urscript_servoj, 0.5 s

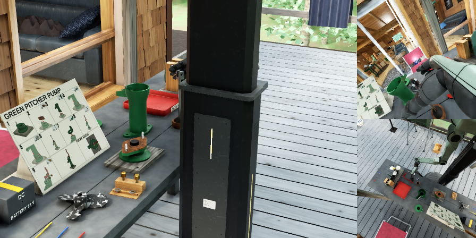R joints -20 -8 95 70 -89 -16, 259 324 1016, -79 46 -41, 51 86 -3, 115, tips 20 -13 147, 27 124 150, 5 125 150, -16 123 146. Torso joints 842. Base. Camera -1800 -665 1761, 83 40 -38, 44 -90 1
servoj([-0.3438, -0.1337, 1.6615, 1.2184, -1.5590, -0.2862])
rq_move(0)
set_thumb([0.020, -0.013, 0.147])
set_index([0.027, 0.124, 0.150])
set_middle([0.005, 0.125, 0.150])
set_ring([-0.016, 0.123, 0.146])
set_torso([0.842])
set_base([0.000, 0.000, 0.0000])

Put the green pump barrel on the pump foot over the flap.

servoj([-0.2882, -0.0962, 1.7110, 1.2116, -1.6329, -0.2212])
set_index([0.027, 0.125, 0.150])
set_ring([-0.016, 0.126, 0.145])
set_base([0.000, 0.000, -0.0003])
